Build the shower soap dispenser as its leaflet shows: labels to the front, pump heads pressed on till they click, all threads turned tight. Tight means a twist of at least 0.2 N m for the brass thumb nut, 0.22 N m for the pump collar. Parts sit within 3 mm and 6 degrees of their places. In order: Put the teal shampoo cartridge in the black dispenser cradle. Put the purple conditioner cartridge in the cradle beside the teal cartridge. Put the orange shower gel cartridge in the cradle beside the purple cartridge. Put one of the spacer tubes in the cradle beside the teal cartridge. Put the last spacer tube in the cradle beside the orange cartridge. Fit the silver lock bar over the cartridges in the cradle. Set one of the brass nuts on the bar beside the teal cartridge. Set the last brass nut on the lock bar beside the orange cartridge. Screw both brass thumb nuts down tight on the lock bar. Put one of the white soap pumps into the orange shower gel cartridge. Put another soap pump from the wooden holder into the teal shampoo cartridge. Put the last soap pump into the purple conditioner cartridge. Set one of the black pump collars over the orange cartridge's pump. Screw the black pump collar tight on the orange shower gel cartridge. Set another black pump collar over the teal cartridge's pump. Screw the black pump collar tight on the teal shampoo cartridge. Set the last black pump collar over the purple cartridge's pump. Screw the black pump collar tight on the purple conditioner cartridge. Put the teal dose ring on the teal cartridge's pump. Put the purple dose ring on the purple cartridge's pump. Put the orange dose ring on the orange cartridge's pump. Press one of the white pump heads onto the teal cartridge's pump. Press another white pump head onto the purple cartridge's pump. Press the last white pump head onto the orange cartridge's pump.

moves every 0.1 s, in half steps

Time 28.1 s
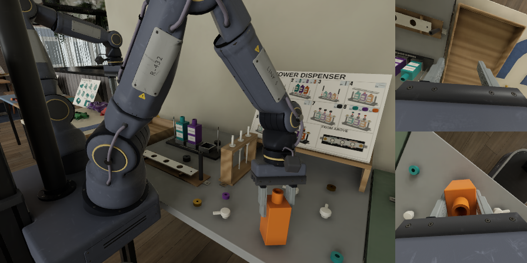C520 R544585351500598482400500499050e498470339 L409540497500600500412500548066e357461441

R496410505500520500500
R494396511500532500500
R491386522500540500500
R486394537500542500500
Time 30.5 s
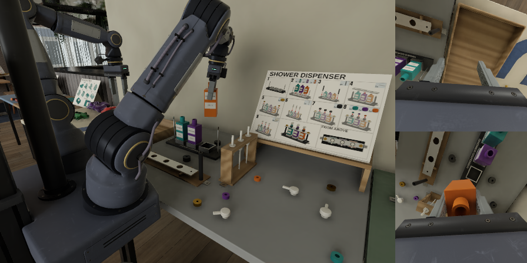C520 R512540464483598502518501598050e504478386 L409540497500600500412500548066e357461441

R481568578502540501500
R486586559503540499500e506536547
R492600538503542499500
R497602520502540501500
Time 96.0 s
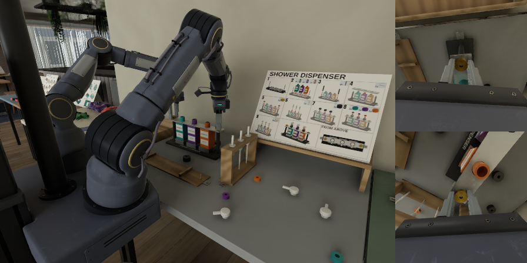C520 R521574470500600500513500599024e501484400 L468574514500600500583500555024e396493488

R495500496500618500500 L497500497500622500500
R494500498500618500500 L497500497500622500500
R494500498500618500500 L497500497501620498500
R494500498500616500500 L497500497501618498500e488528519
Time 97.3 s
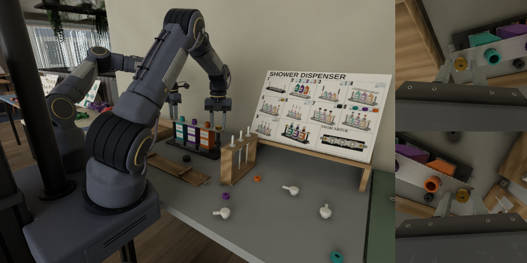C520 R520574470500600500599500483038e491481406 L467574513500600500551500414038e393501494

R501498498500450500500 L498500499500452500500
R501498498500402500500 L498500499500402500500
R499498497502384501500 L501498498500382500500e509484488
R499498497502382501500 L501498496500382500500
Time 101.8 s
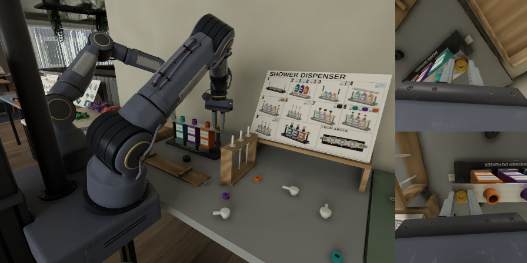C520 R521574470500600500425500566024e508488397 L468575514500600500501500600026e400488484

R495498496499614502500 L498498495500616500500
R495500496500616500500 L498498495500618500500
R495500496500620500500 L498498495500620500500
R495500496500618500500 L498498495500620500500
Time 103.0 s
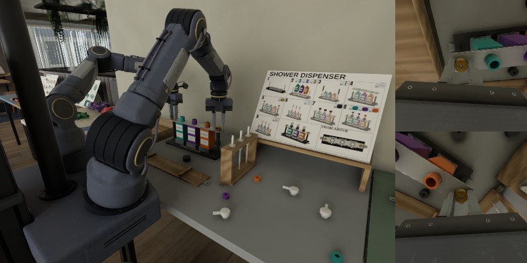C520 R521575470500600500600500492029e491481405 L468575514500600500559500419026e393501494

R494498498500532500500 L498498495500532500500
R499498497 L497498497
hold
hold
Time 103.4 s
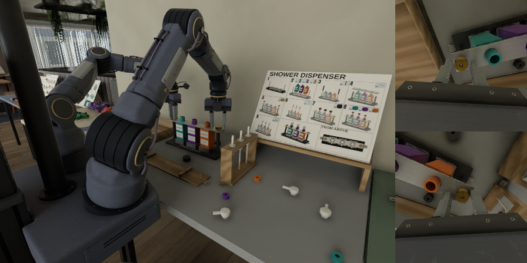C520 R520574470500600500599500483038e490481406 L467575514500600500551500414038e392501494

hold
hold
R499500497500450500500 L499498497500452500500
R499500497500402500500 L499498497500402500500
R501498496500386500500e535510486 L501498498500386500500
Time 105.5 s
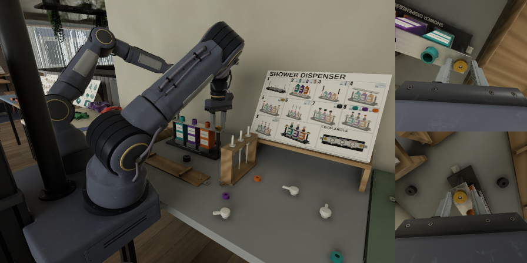C520 R521574469500600500411500453038e515493394 L467575514500600500407500538038e405484478

R498498499500386500500 L501498498500386500500e516494487
R498498499500386500500 L498498499500386500500
R499500497500384500500 L498500499500384500500
R499500497500382500500e521526495 L499500497500382500500
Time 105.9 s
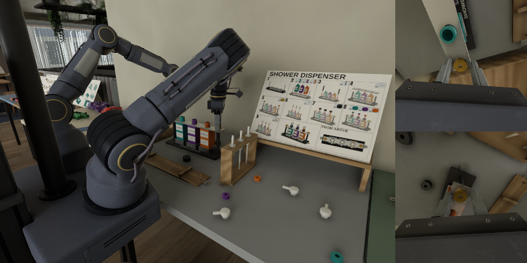C520 R521575470500600499479499402038e518497394 L467575514500600500412500453038e408482474

R501498498502388501476 L499498497500388500476
R498498499502412501500 L498498499501412498500
R498498499501438498500 L498498499501438498500
R498498499501468498500 L498498499500468500500
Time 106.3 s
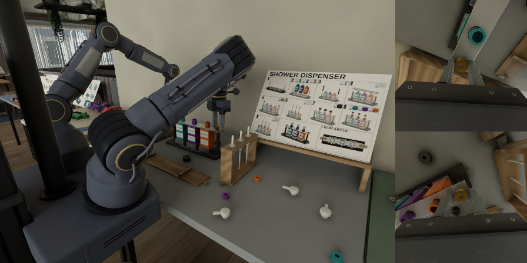C520 R521575470500600500554500416035e521500393 L468575514501600500471500404026e412481470

R499498497500490500500
hold
hold
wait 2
R498498499500550500500 L497498497500548500500
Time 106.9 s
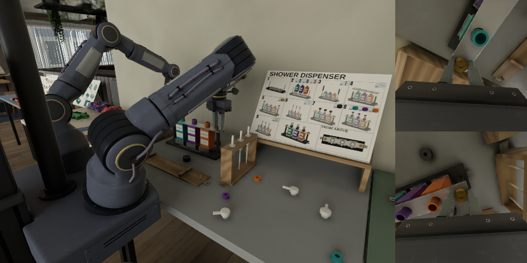C520 R521575470500600500558500418025e521500392 L468575514500600500475500403026e412480470

R498498499500598500500 L497498497500598500500
R498498499500614500500e487488506 L497498497500616500500
R499500497500616500500 L497498497500618500500
R499500497500618500500 L497498497500620500500
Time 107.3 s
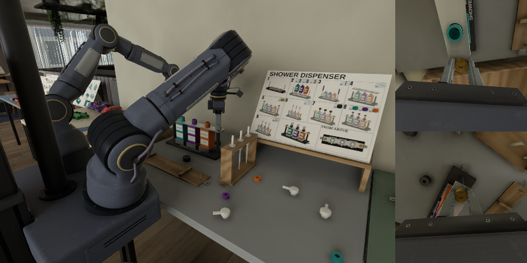C520 R521575470500600500493500400025e518497393 L468575514500600500420500440026e408482474

R497500497500616500500 L497498497500620500500e480516529
R498500495500616500500 L497498497500618500500
R498500495498616499500 L497498497500618500500
R498500495498616499500e483488511 L497498497500618500500
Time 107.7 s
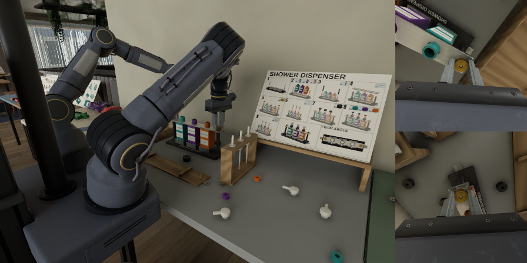C520 R521575470500600500412500452025e514492395 L468575514500600500406500535026e404485479

R496500494498618499500 L497498497500620500500
R496500494500616500500 L497498497500618500500
R496500494500618500500 L497498497500620500500
R496500494499618502500 L497498497500620500500
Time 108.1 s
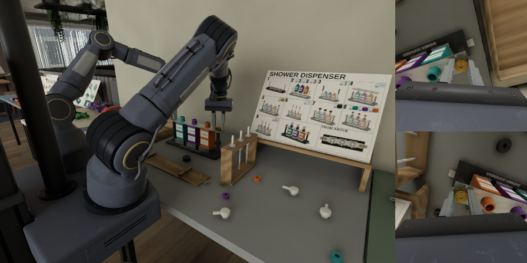C520 R521575470501600501407500537025e509488396 L468575514500600500467500594026e401488483

R495500496499618502500e482494514 L497498497500622500500e484524524
R495500496499618502500 L497498497500622500500
R495500496499618502500 L497498497500620500500
R495500496499618502500 L497498497500620500500
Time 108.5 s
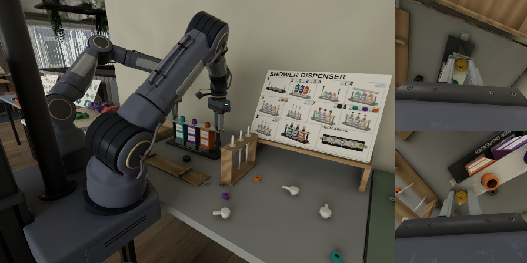C520 R521575470501600500470500595024e504485399 L468575514500600500552500585026e398492487

R495500496499618502500 L497498497500622500500
R495500496500614500500 L497498497501618498500
R495500496500616500500e480496514 L497498497501618498500e488526521
R495500496500618500500 L497498497500620500500
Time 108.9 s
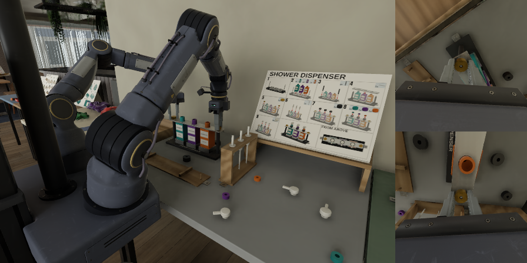C520 R521575470500600500545500590024e499483401 L468575514500600500597500525026e395496490

R495500496500618500500 L497498497500622500500
R495500496500618500500 L497498497500622500500
R494500498500612500514 L497498497500614500512
R494500498500592500500 L497498497500592500500
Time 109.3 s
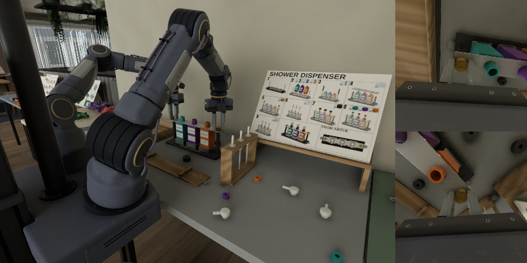C520 R521575470500600500597500523024e493481404 L468575514500600500581500441026e393500493

R494500498500562500500 L497498497500564500500e495520513
R494500498500530500500 L499498497500534500500
R499500497500510500500
hold
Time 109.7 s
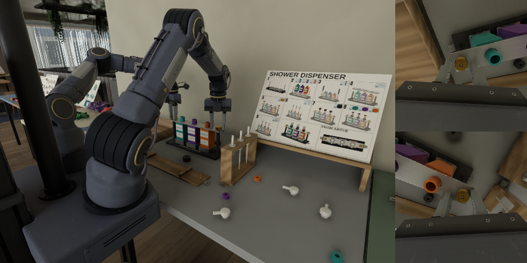C520 R520575470500600500598500483038e490481406 L467575513500600500551500414038e392502495

R501498498
hold
hold
hold
R499500497500454500500 L499498497500454500500
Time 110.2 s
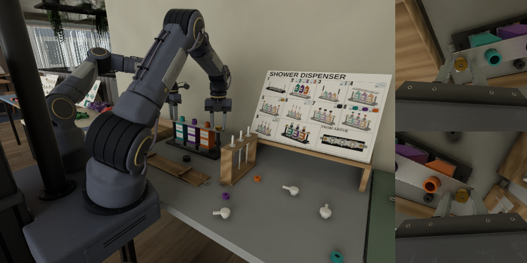C520 R521575470500600500599500483038e490481406 L467575513500600500551500414038e393502495

R499500497500408500500e528508487 L499498497500410500500
R499498497500392500500 L501498498500392500500
R499498497500392500500 L500498500500392500500
R499498497500390500500 L498498499500390500500
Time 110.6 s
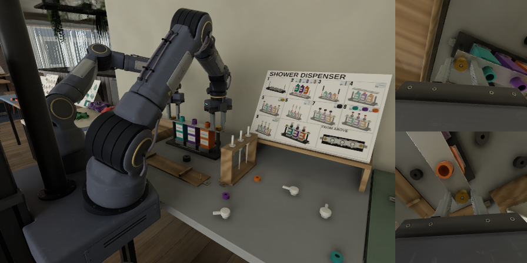C520 R520575470500600500584500554038e496482403 L468575513500600500595500470038e394498492

R499498497500390500500 L498498499500390500500
R499498497500390500500 L499498497500390500500e509486488
R501498498499390502500 L499498497500390500500
R501498498499392502500 L499498497500392500500
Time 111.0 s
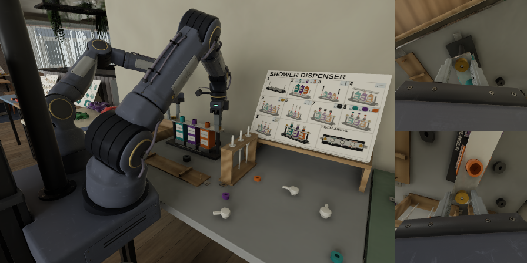C520 R521575470500600500517500598038e501484400 L467575513500600500586500550038e396494489

R499500497500390500500e530516490 L499498497500390500500
R498500499500390500500 L499498497500390500500
R498498499500392500500 L499498497499392502500
R498498499500390500500 L501498498499390502500e515492489
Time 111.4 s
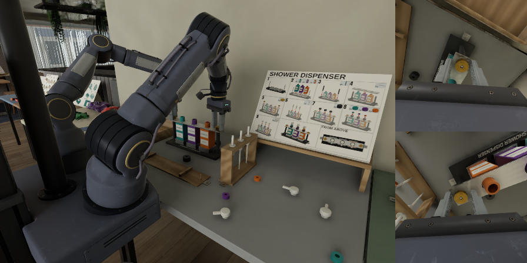C520 R520575470500600500440500580038e506487398 L467575513500600500523500597038e399490485

R499500497500390500500 L498498499500390500500
R499500497500390500500 L498500499500390500500
R499498497500392500500 L499498497500392500500
R499498497500390500500e524522492 L499498497500390500500
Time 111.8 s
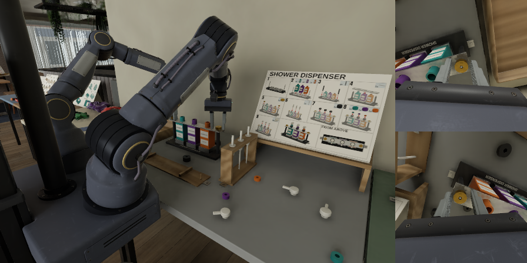C520 R521575470500600500401500510038e511490396 L467575513500600500444500583038e401487482

R499498497500390500500 L499498497500390500500
R499500497500392500500 L501498498500390500500
R498500499500392500500 L498498499500392500500
R498500499500392500500 L498498499500394500500
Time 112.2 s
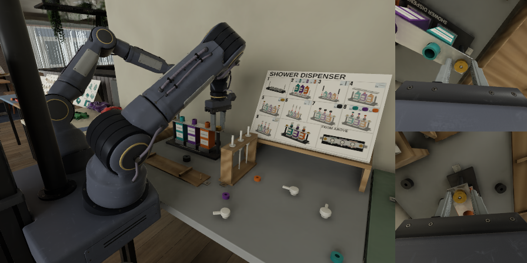C520 R521575470500600500426500433038e515494394 L467575513500600500401500514038e405484477

R498498499500398500476 L499498497500398500476e515496489
R501498498500418500500 L499498497500418500500
R499498497500442500500 L498500499500442500500
R499498497500468500500 L498500499500468500500
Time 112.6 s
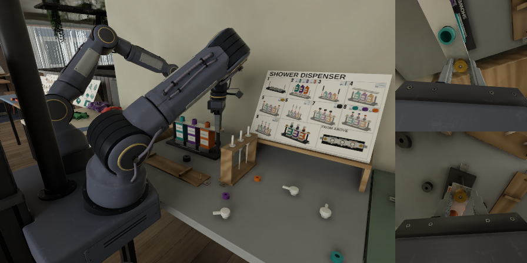C520 R521575470500600500478500402038e518496394 L468575514500600500412500453025e408483475

hold
hold
R497498497 L497498497500500500500
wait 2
R497498497500548500500e499500504 L497500497500550500500
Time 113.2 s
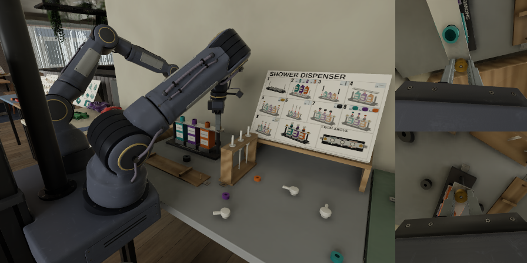C520 R521575470500600500483500401024e518496393 L468575514500600500414500449024e408482474

R497498497500594500500 L497500497500600500500
R497498497500614500500 L497500497500620500500
R497498497500614500500 L497500497500618500500
R497498497500614500500 L497500497500616500500
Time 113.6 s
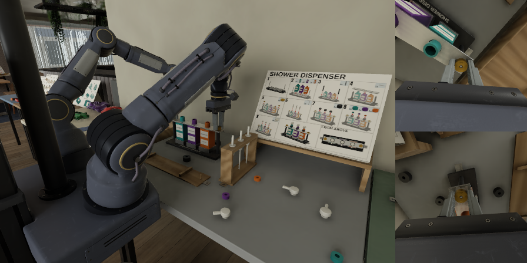C520 R521575470500600500427500432024e515493395 L468575514500600500401500516024e404484478

R495498496500616500500 L497500497500618500500
R496498494500616500500e484488509 L497500497500620500500
R496498494500616500500 L499500497500620500500
R495498496500616500500 L499500497500620500500e484524526
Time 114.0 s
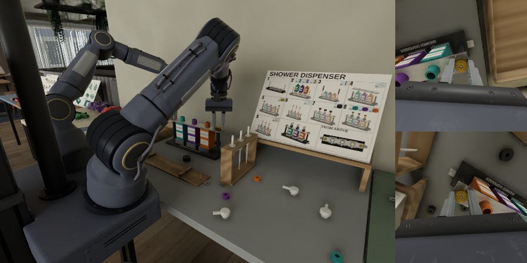C520 R521575470500600500402500520024e511490396 L467575514500600500459500591024e401487482

R495500496500616500500 L499500497500620500500
R495500496500616500500 L499500497500620500500
R493500495499614502500 L500500496500618500500
R493500495499614502500 L500500496500618500500
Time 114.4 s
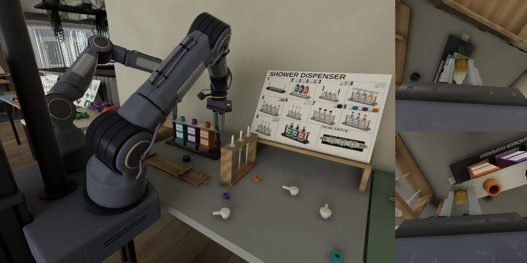C520 R521575470500600500450500587024e506486398 L467575514500600500545500589024e398491487

R493500495499616502500e481494512 L498500495500620500500
R493500495499616502500e481494512 L498500495500620500500
R493500497500616500500e477494515 L498500495500618500500
R493500497500618500500 L498500495500620500500
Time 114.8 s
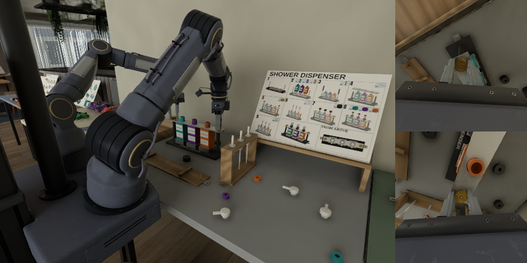C520 R521575470501600500532500595024e501484400 L468575514500600500598500521024e395495490

R494500498499614502500 L498500495498616499500
R494500498501592503500 L498500495498590499500
R498500495500566500500 L498500495500562500500e495518513
R498500495500538500500 L498500495500534500500
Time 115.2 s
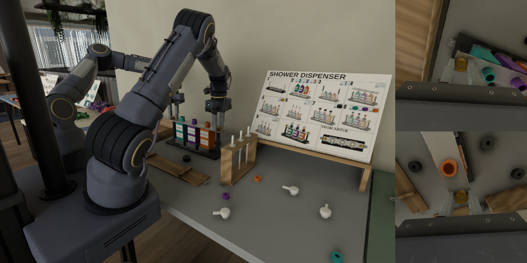C520 R521575470500600500583500556026e496482403 L468575514500600500590500456024e394499493

hold
hold
R496498494500532500500 L496500494498510499500
R496498494500560500500 L496500494498520499500
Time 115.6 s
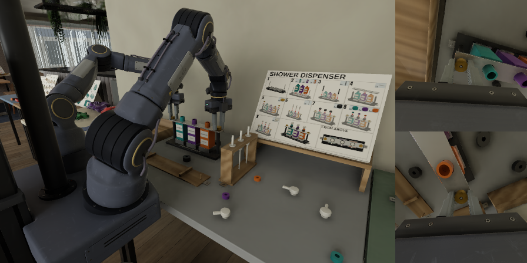C520 R521575470500600501590499544025e495482403 L468575514500600500586500449024e393499493

R496500494499570502500 L496500494500524500500
R495500496499570502500 L498500495500524500500
R495500496499564502500 L498500495499524502500
R494498498500558500500 L498500495499522502500
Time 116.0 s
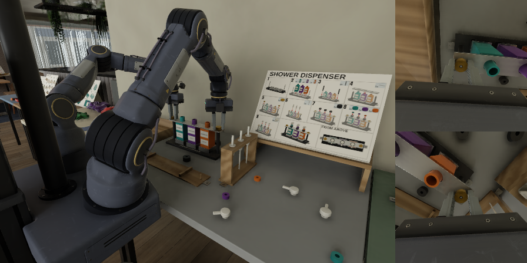C520 R521575470500600500600500499026e492481405 L468575514501600501577500436024e393500494

R494498498500536500500 L498500495499514502500
hold
L498500495498504499500
hold
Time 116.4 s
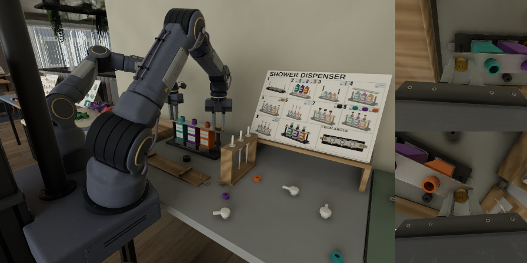C520 R521575470500600500599500485026e491481405 L468575514500600501574500432024e393500494

hold
R496500499499504502512 L498500495498502499514
hold
hold
L497500497500502500500
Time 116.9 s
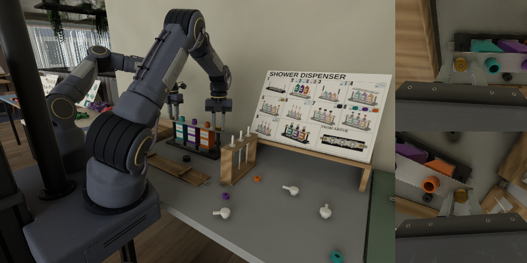C520 R521575470500600500599500484026e491481406 L468575513500600500573500432035e393500494

hold
hold
hold
R499500497
hold
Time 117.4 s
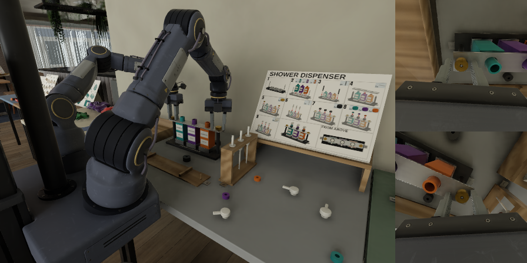C520 R521575470500600500599500483038e491481406 L467575513500600500573500431038e393500494

hold
hold
R501466496500498500500 L497470497500494500500
R508434490500492500484e503484475 L491444495500484500500
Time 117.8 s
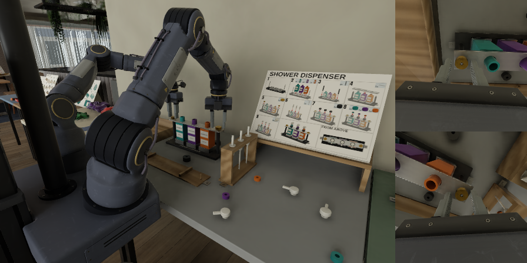C520 R521571469500600500599500484038e490480405 L467571513500600500575500434038e393499493

R525418473501480498500e511478459 L481440493500460500500
R547424454500470500500 L474450490500436500500
R563440441500464500500 L467458490500426500500
R573462431500462500500 L462464488500424500500
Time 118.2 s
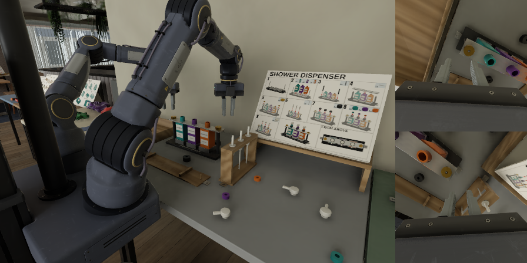C520 R530558461500600500600500504021e494475395 L462562512501600500595500468038e388491489

R577476427500462500500 L456468487500422500500
R574488428500464500500 L456470486500422500500
R560508444500470500500 L454472485497424501500e467470475
R540524462500476500500 L453476484497424501500
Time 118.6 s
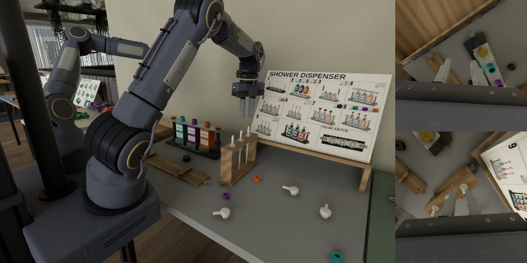C520 R546556446500600500595500532022e500475386 L452555509500600500595500532038e380482482

R518520481 L450478485500422500500
R505504493 L452478486500424500500
L450480485500424500500
L450482485499424502500
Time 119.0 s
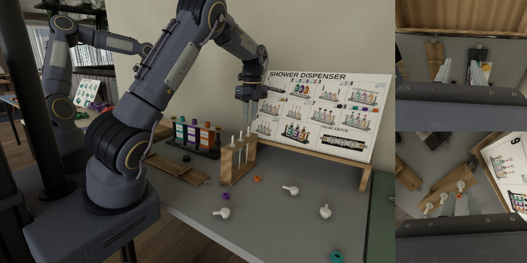C520 R548558445500600500594500535022e502476385 L441551506500600501562499579038e373475473

L450482485499424502500
L451480483500424500500
L449482483500424500500
L449482483498422499500
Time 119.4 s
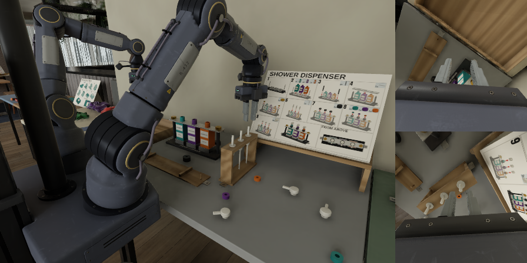C520 R548558445500600500594500534022e502476385 L430547503500600500509500600038e367468463

R498498499500498500500 L452482486498424499500
L450482485500424500500
L448484485499424502500
L449484483499424502500
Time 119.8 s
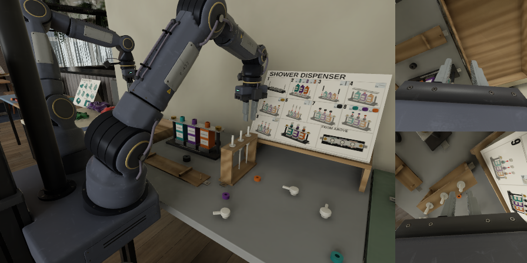C520 R548558445500600500594500535022e502476386 L420544500500600500453500588038e361464453

L451482483500424500500
L452482486500426500500
L460486487498438499500
L469490491500452500500
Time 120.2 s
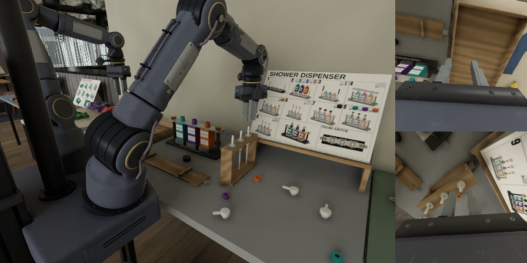C520 R548558445500600500594500535022e502476386 L410541497501600500416501554038e357462443

L483494494500476500500
L493496497500492500500
hold
hold
